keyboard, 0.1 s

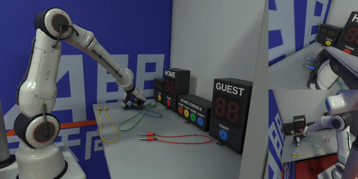R -31 362 1078, -28 90 33, 77 0 64, 12, tips 24 43 154, 25 90 156, 9 62 105, -14 57 94, -30 55 85. Base. Camera 363, 0 22 98, 100 0 0

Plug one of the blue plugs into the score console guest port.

> f2
